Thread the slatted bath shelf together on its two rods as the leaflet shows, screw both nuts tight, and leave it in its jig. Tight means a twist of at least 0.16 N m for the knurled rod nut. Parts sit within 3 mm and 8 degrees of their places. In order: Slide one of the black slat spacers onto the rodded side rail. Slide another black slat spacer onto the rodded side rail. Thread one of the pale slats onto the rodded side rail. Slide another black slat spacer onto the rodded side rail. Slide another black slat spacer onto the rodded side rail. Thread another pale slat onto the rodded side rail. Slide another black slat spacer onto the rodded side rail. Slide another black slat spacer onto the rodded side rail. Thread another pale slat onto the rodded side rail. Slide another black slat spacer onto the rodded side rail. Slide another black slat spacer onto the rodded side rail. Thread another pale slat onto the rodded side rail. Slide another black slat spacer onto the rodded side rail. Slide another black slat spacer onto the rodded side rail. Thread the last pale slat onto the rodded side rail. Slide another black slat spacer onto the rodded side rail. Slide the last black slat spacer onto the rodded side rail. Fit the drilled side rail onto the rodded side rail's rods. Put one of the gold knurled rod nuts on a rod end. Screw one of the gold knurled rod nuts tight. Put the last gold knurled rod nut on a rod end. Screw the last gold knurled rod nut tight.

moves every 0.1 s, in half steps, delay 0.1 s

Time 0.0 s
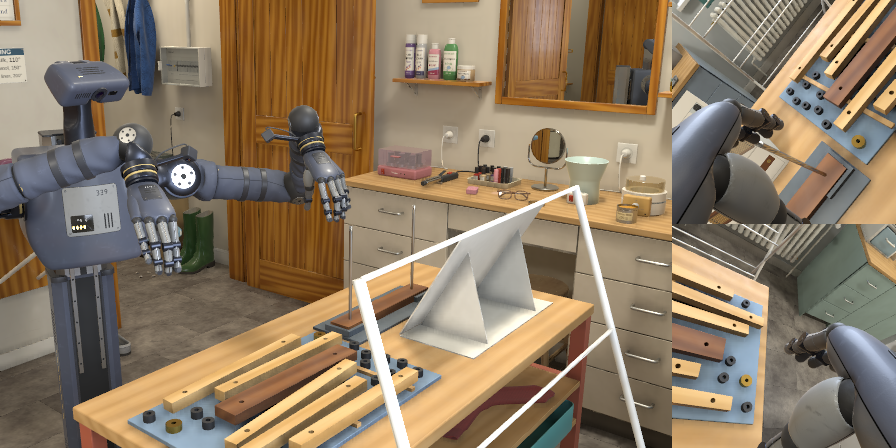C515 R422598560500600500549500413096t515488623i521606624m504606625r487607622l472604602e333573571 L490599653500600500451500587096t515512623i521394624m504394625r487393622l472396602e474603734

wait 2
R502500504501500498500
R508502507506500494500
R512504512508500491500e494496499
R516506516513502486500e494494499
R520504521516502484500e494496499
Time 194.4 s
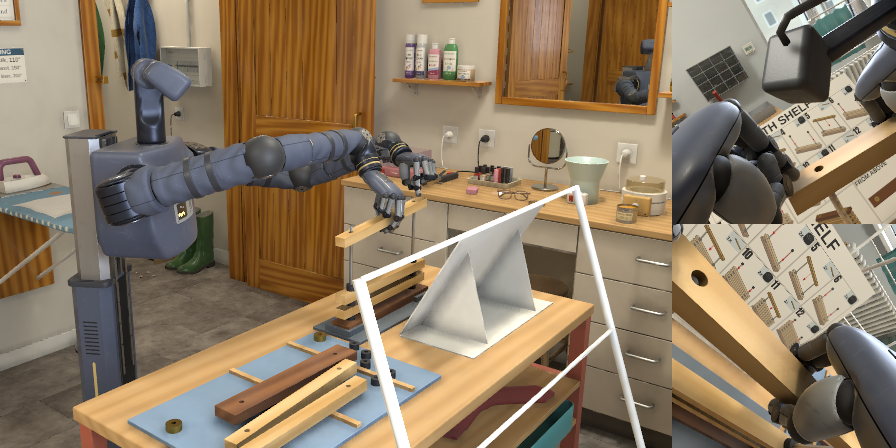C515 R530614670487598484577500436002t514538623i523557624m506553625r490543556l478542551e460565635 L553601698516580442453558567000t521456580i518454624m506456574r490460566l478461560e475606782

L498518499i499498501
L501500498i499498501
L504482498i499498501
L501472498
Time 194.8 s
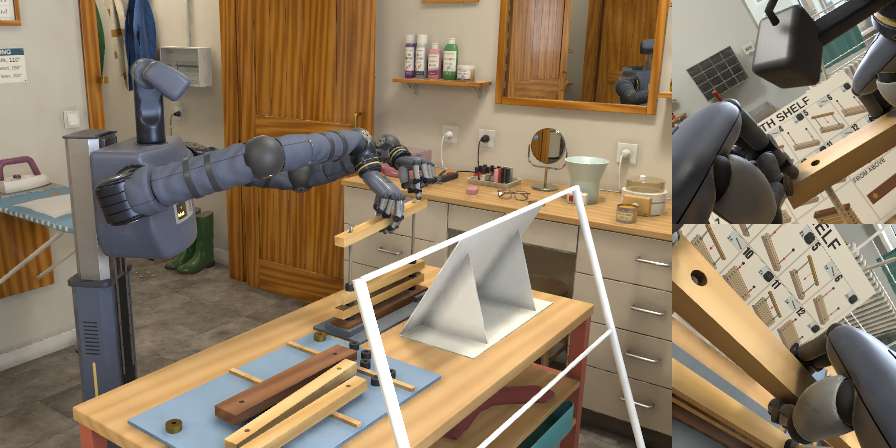C515 R530614670487598484577500436002t514538623i523557624m506553625r490543556l478542551e460565635 L554600698516580443453557567000t521456580i517452625m506456574r490460566l478461560e475605782

L496476500
L495512501
L497542501
L500538500i500501500
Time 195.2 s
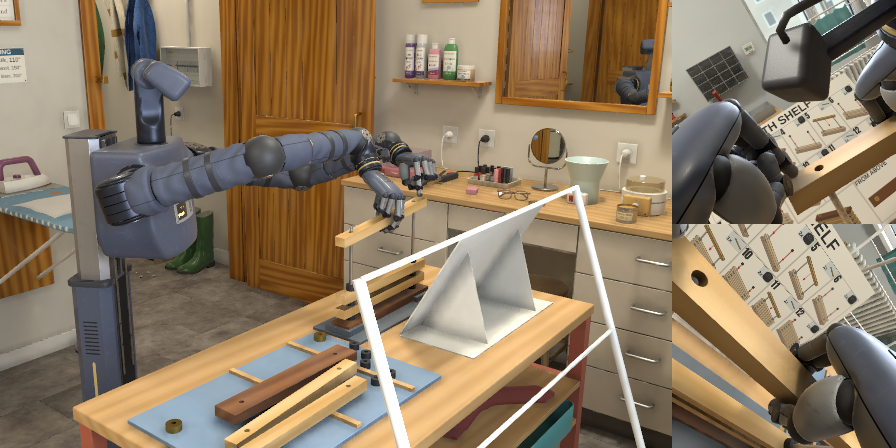C515 R530614670487598485577500436002t514538623i523557624m506553625r490543556l478542551e460565635 L553601698516580442453558567000t521456580i517450625m506456574r490460566l478461560e475606782

Rm499495498 L500516500
L498498499
L501480498i501504499
L501472498
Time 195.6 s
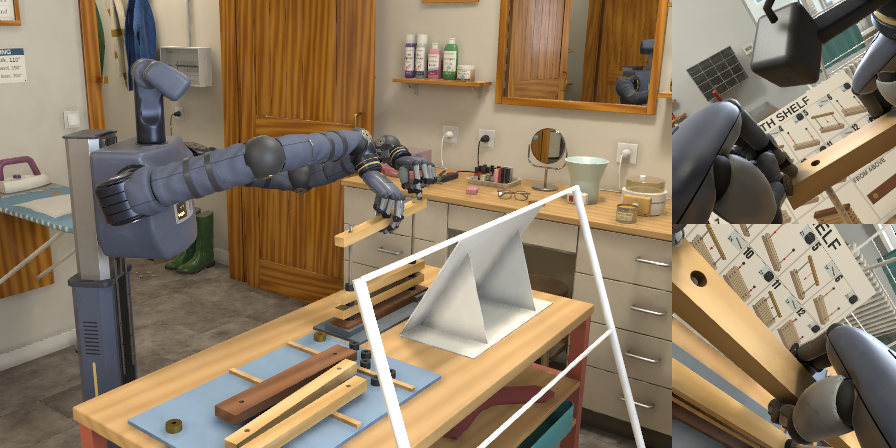C515 R530614670487598484577500436002t514538623i523557624m506553625r490543556l478542551e460565635 L554600698516580443453557567000t521456580i517452624m506456574r490460566l478461560e475605782

L498476499
L495510501i500499500
L496542502e492520509
Re498490503 L499540502
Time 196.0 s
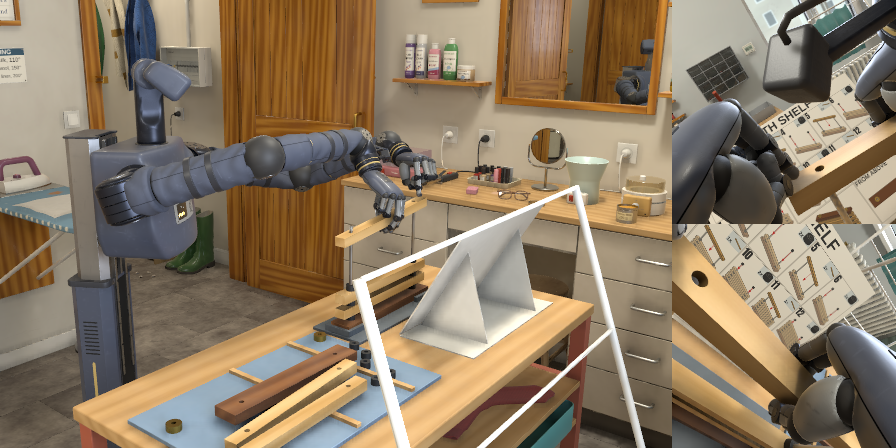C515 R530614670487598485577500437002t514538623i523557624m506553625r490543556l478542551e460565635 L553601698516580442453558567000t521456580i518452625m506456574r490460566l478461560e475606782

Li500501500
Li500504499
Li500505498
Li500503499
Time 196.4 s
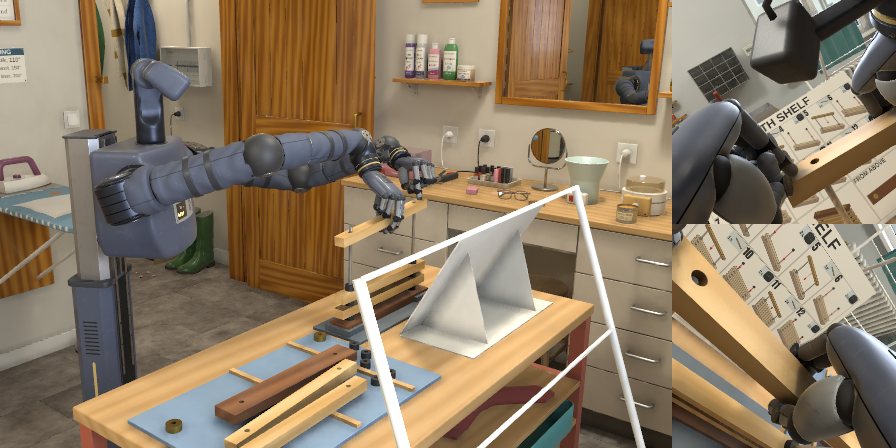C515 R530614670487598485577500436002t514538623i523557624m506553625r490543556l478542551e460564635 L553601698516580442454558567000t521456580i517450625m506456574r490460566l478461560e474606783

Li500504499
Rt500515494i499491497m500493496 Li500503499
R499496502t502525489i498486495m499488493 L500518500i500504499
R500498500t501520492i498489496m499491495
